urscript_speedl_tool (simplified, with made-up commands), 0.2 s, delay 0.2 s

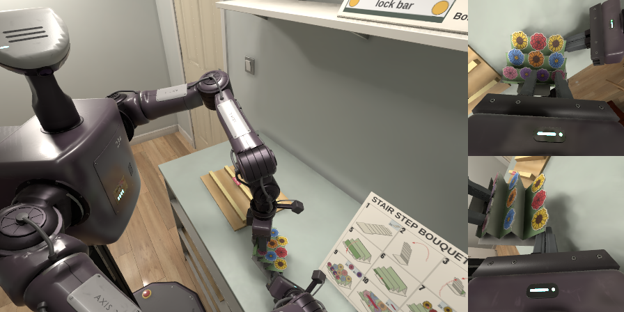R 100 740 411, -21 51 84, 77 61 -17, 0. L 63 641 457, 4 100 -2, -21 -2 -98, 34. Base. Camera 787, -2 59 81, 100 4 0

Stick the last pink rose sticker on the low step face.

right: speedl(in_tool([0.001, -0.002, 0.002, 0.00, 0.00, 0.00]), a=5)
right: rq_move(254)
left: speedl(in_tool([0.008, -0.264, -0.020, -0.01, -0.01, -0.22]), a=5)
left: rq_move(98)
set_base([0.000, 0.000, 0.00])
